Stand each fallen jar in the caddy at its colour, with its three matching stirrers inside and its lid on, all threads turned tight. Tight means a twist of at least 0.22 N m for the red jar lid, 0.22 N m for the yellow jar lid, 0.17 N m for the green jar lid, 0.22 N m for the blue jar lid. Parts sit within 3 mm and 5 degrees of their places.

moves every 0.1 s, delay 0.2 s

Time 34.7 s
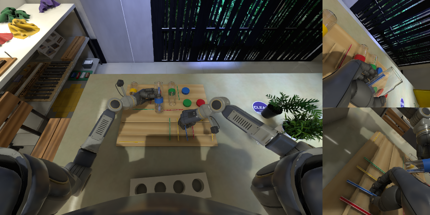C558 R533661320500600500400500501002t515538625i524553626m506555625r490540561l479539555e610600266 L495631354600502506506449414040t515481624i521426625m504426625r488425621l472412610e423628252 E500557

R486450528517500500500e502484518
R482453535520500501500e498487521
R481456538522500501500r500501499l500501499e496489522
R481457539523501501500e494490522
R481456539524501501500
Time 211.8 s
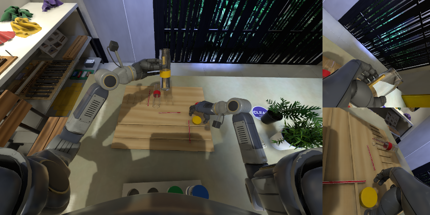C558 R550655331500600500422500563068t515505625i524588626m506588625r490540566l479539560e584626244 L502588357600501506506460408041t516482624i521426625m504426625r487426622l473430609e412615274 E500557

R500510499t500503500i500496500m500495500
R500505499t500503500i500496500m500495500
Rt500504500i500495500m500495500
Rt500504500i500495500m500495500 Lt500462487l500501500
Rt500504500i500495500m500495500
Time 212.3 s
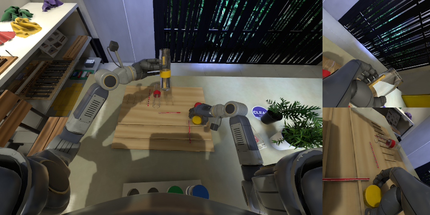C557 R550660331500600500422500563057t515509625i524581626m506580625r490540566l479539560e583627243 L502588357600501506506460408041t516482624i521426625m504426625r487426622l473430609e412615274 E500557

Rt500505500i500495500m500495500
Ri500494500m500498500
Rt500506500i500494500m500501500
Ri500499500m500501500
hold
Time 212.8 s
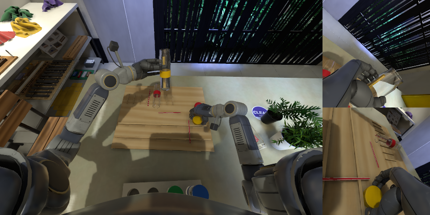C557 R550660330501600500422501563051t515509624i524574626m506575626r490540566l479539560e583627243 L502588357600501506506460408041t515482624i521426625m504426625r487426622l473430609e412615274 E500557

Rt500506500
hold
Rt500507500
Rt500510500i499494499m500496499r500500499l500500499
Rt502525496i498487497m500489497r500500497l500500498
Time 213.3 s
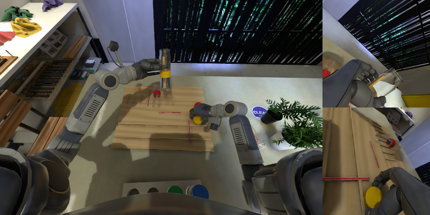C557 R551660330501600500422501563050t515510624i524574626m506576625r490540566l479539560e583627243 L502588357600501506506460408041t515482624i521426625m504426625r487426622l473430609e412615274 E500557

Rt503539491i498481495m500482494l501500497
R499500500t503542489i498483495r500500497
R499481501500498501500t503542489i498482495m499484495r500500497l501501497 L503500500
R500458502500496501500t503541488i498481494m499483494r500500497 L507499500
R501446504501489501500r500500497l500500498e537477530 L509498499
